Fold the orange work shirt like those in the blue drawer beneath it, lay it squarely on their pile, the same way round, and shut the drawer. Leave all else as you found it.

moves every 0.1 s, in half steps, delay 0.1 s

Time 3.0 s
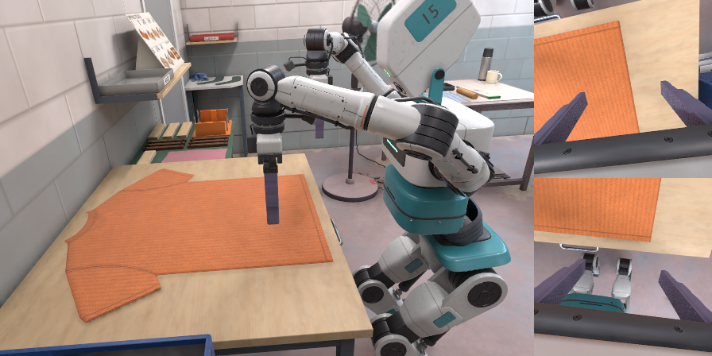C526 R536592526500600500499500600128e568539593 L500601425500600500501500400128e569552399

hold
B497500500
B490500501
B481500502
B471500503
B461500503
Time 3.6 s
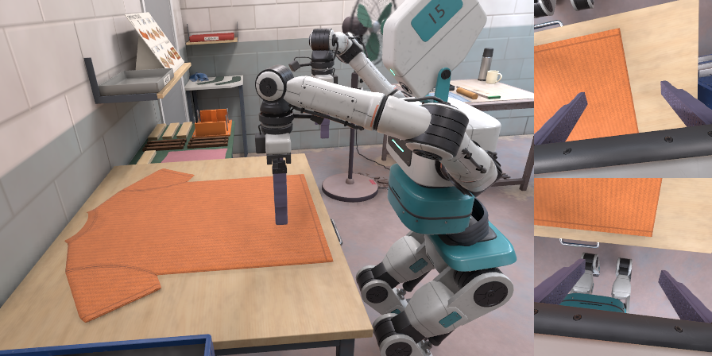C526 R544592526501600500499500600128e575539593 L508601424500600500502500400128e577552399

B454500503
B447500504
B442500505
B438499506
B435499506
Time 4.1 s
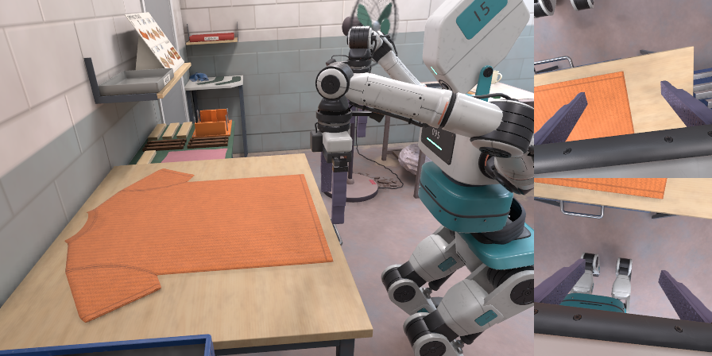C526 R574592525500600500497500600128e604539593 L540601423500600500503500400128e609552399

B434500506
B434500505
B436500505
B439500505
B443499505
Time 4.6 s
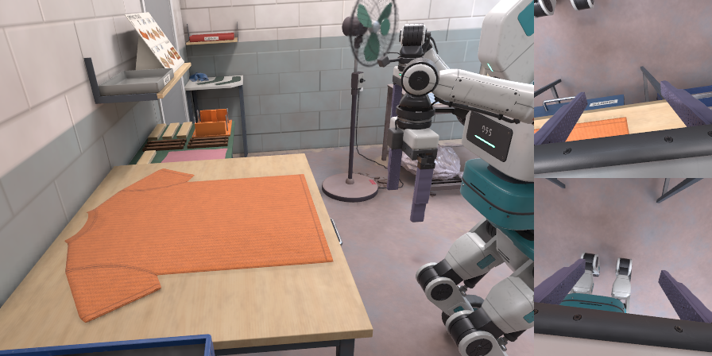C526 R607592525500600500495500600128e632539593 L575600422500600500505500400128e640552399

B448499505
B455500504
B463500503
B472500502
B481500502
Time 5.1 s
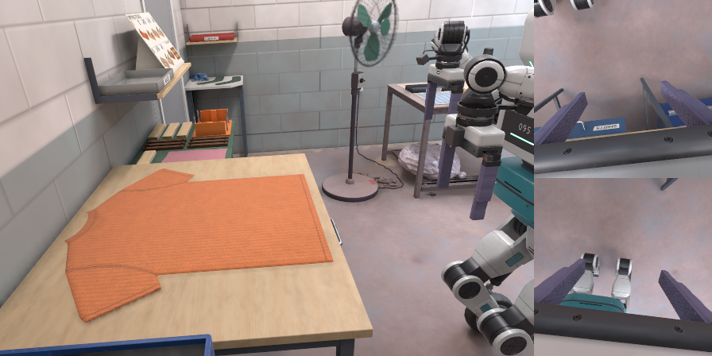C526 R633592525500600500493500600128e661539594 L603600421500600500507500400128e673552400

B491500501
hold
hold
hold
hold
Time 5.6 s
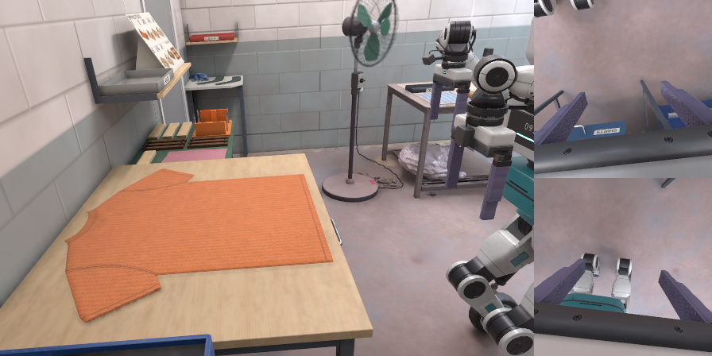C526 R635592525500600500493500600128e663539594 L605601421500600500507500400128e675552400

hold
hold
L493508510503494503460
L485518523507486506460
L476528533508480509460
L470532539509476511500
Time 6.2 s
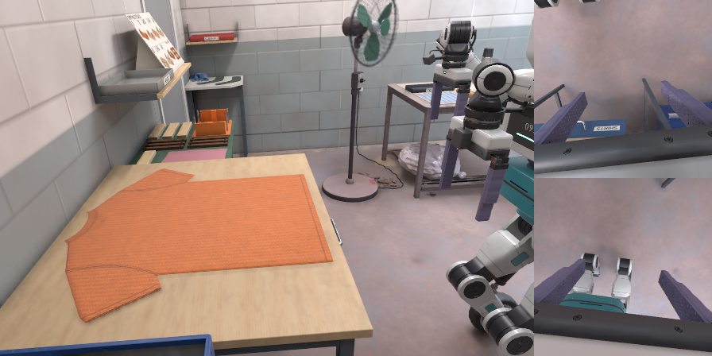C526 R635592525500600500493500600128e663539594 L603603425497600503514503401120e675553400

L469534543511474513460
L469534543513472514460
L469534543513474514469
L469534543513474514500
L469534543513474514500e498502499
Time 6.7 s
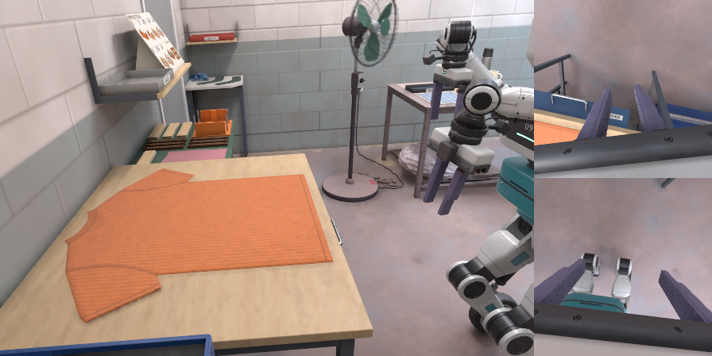C526 R635592525500600500493500600128e663539594 L595613437483598511537517409038e674556398

L469534541511474513500
L469532543511474513500
L469532543513474514500
L468534541513472514500
L468534539511472512500
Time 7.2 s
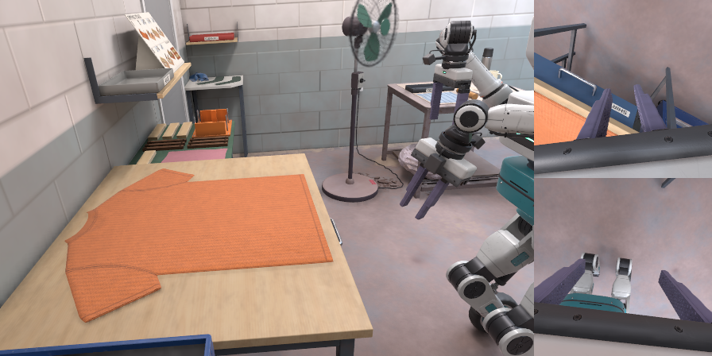C526 R635592525500600500493500600128e663539594 L586622449467593515556532424038e672557399

L470532539511474512500
L469532541511474513500
L468532541511474513500e479512515
L468532541513474514500
L470534539513472514500
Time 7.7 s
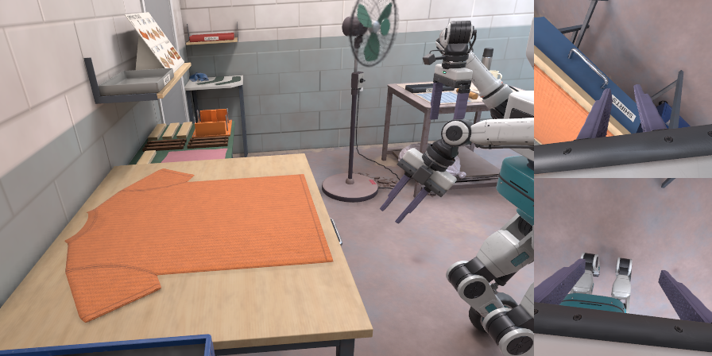C526 R635592525500600500493500600128e663539594 L577632460453587514569546444038e667558403

L470532539511472513500e472514525
L470532539511474513500e468522526
L469532537513472514500e469512537
L468530539513472514500e468516541
L470532539511474513500e465534536
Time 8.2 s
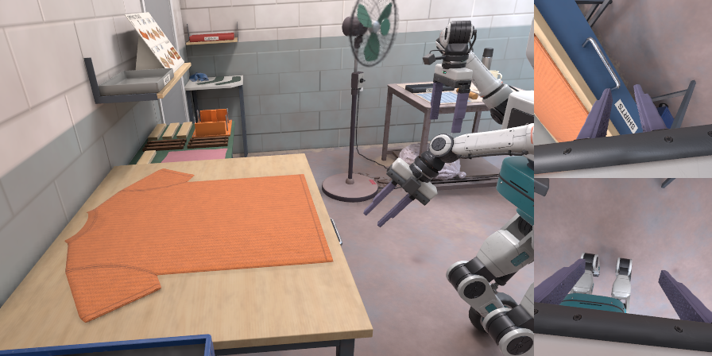C526 R635592525500600500493500600128e663539594 L568641471439579509573560469038e658562412

L471532537511474512500e465540536
L469530537513472514500
L469530537513472514500
L471532535511474513500
L478524527509480511500
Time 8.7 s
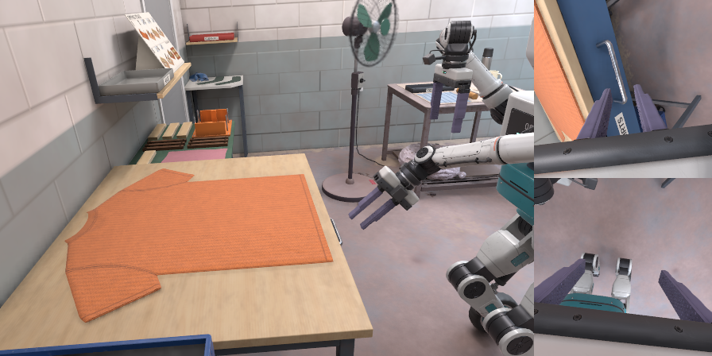C526 R635592525500600500493500600128e663539594 L560650481429570499570571495038e649571424

L486516519506486508500
L493508509503492503500
hold
hold
hold
L498500499
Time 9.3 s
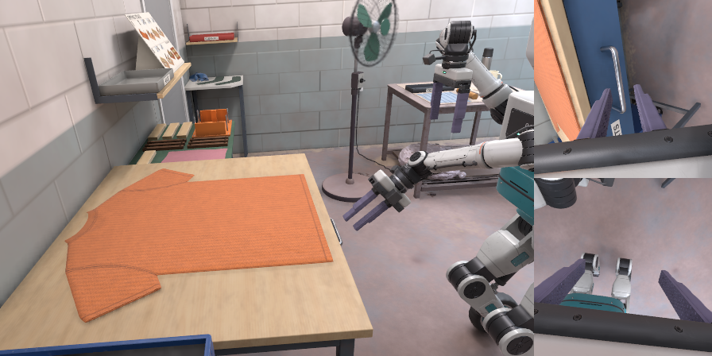C526 R635592525500600500493500600128e663539594 L557653485426567495567574504038e645576431

L494504498
L492506500
L490508499
L492508500
L492508500
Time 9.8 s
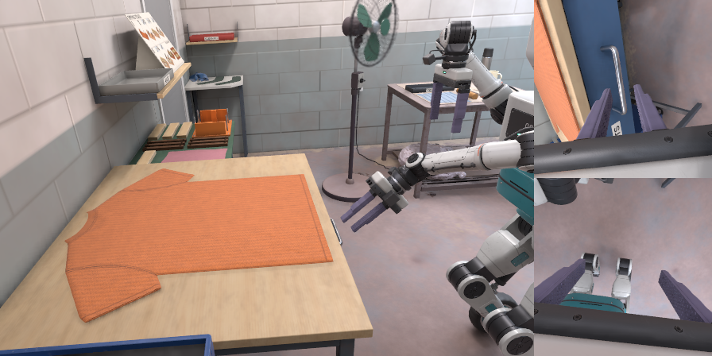C526 R635592525500600500493500600128e663539594 L555655485426567495567574504038e645578432

L492506500
L492506500
L490506499
L490506499
L492508500
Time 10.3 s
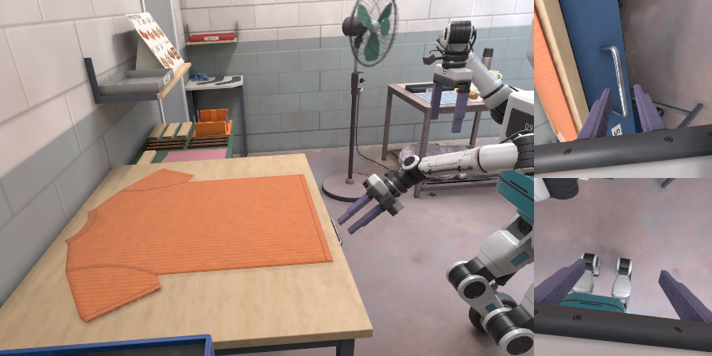C526 R635592525500600500493500600128e663539594 L552656485426567495567574504038e644580433

L492508500
L492506500499500502500
L492506500
L492506498
L492506498
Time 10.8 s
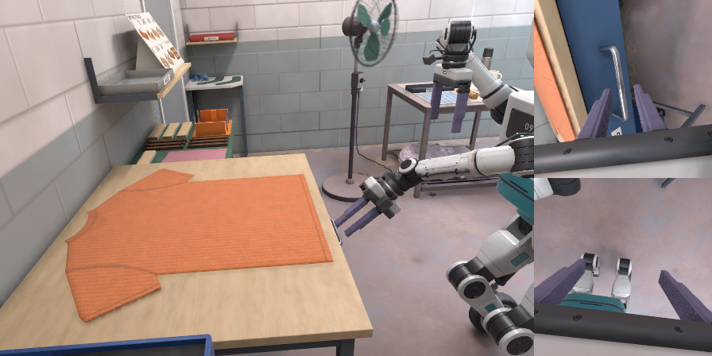C526 R635592525500600500493500600128e663539594 L550658484426567495566575504038e644582434

L492508500
L489508501
L490506499
L492506500
L492506500
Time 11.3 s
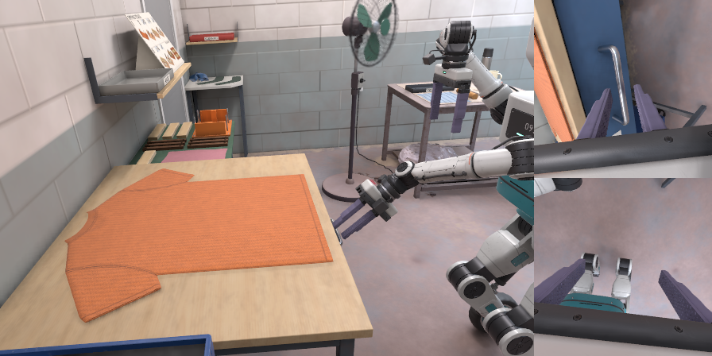C526 R635592525500600500493500600128e663539594 L547660484426567495567575504038e643584436

L492506500
L490506497
L492508500
L492508500
L492506500
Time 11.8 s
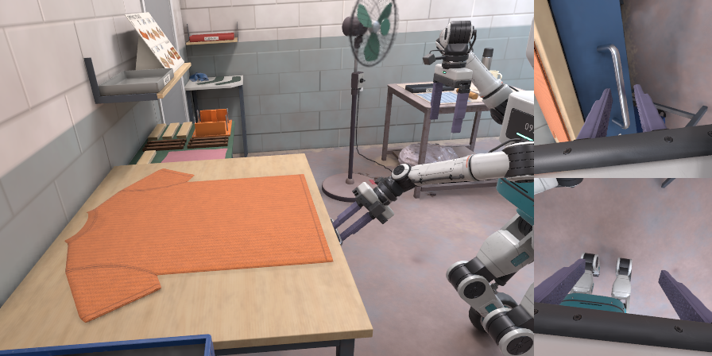C526 R635592525500600500493500600128e663539594 L545662484426567495567574504038e642586437

hold
L498500499
hold
hold
L500500500500500500461
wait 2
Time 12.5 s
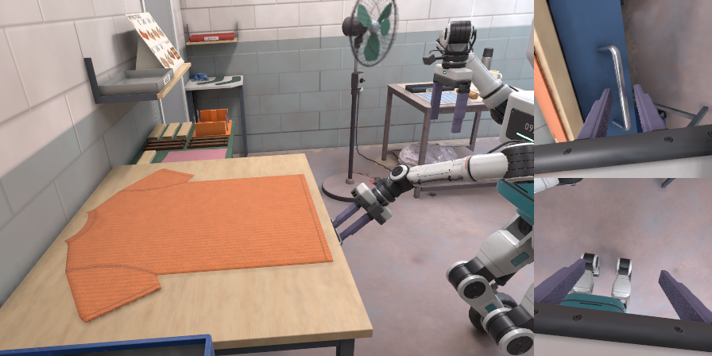C526 R635592525500600500493500600128e663539594 L544663484426567495567575504038e642587438

hold
hold
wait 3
L506502500
L516502501
L533502501
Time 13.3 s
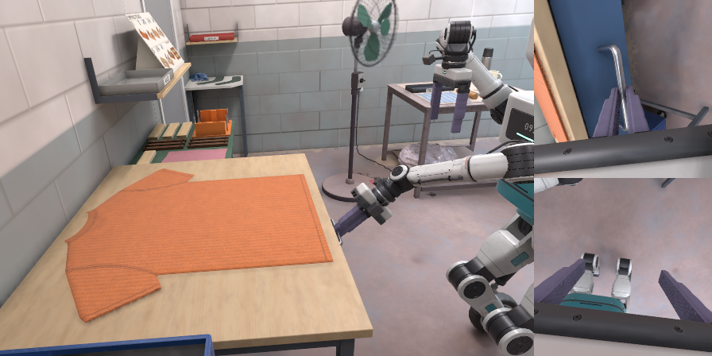C526 R635592525500600500493500600128e663539594 L544662484425566495566575504012e642587437

L551502504
L561502505
L563502504
L563502504
L562502503
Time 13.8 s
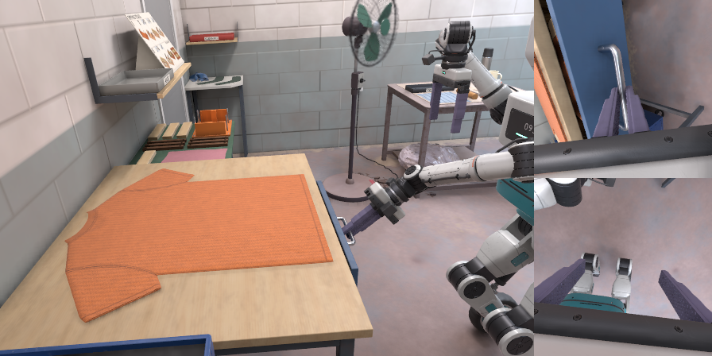C526 R635592525501600500493500600128e663539594 L557662485424565495565576504012e644583432

L562502503
L563502504
L563502504
L563502504
L563502504
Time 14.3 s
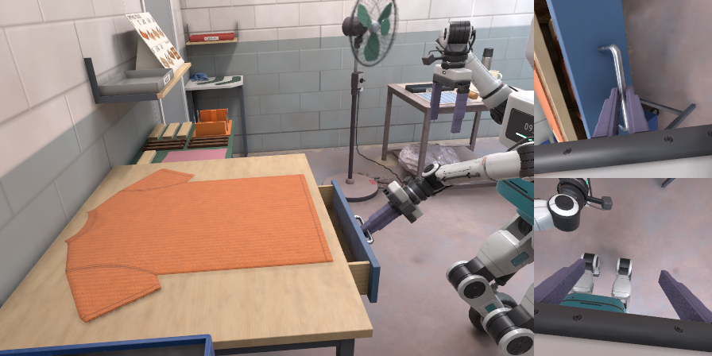C526 R635592525501600500493500600128e663539594 L569662485424565495565576504012e645581428

L563502504
L563502504
L563502504
L563502504
L563502504
